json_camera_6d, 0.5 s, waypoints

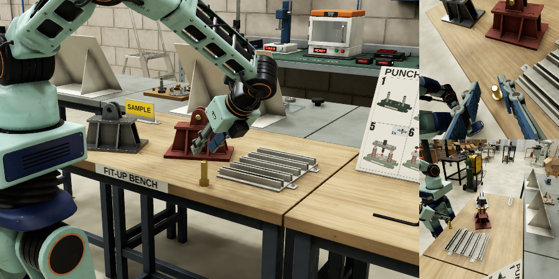R -9 15 1184, -38 48 79, 85 -15 50, 36. Base. Camera 470, 1 -96 -29
{"arm": {"position": [-0.009, 0.015, 1.184], "rotation": [-0.360, -0.863, 0.354, 0.850, -0.148, 0.505], "gripper": 0.036}, "base": [0.000, 0.000, 0.000]}

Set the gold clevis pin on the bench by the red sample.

{"arm": {"position": [0.006, 0.042, 1.177], "rotation": [-0.356, -0.864, 0.356, 0.855, -0.147, 0.498], "gripper": 0.036}, "base": [0.001, 0.000, 0.001]}
